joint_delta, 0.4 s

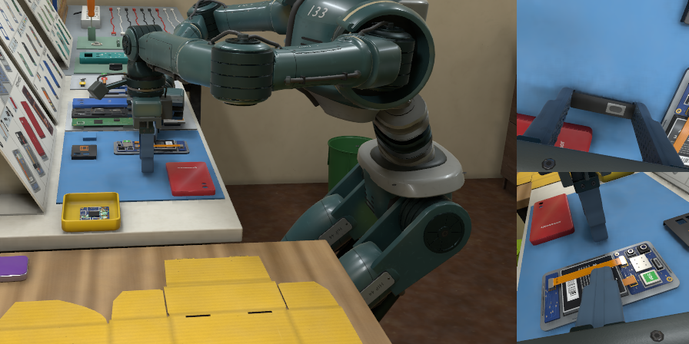R joints 75 51 -95 116 -67 19 -44, 416 -7 22, 15 89 -42, 99 -16 2, 0. L joints 93 34 -94 105 -88 87 -110, 432 113 16, -1 0 -100, 0 -100 0, 62. Torso joints 254. Base. Camera 507 1454 487, -19 -92 -34, -98 19 5

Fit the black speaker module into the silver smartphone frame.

R504494483490490509511500 L520458519520525520562490 T499 B500500500
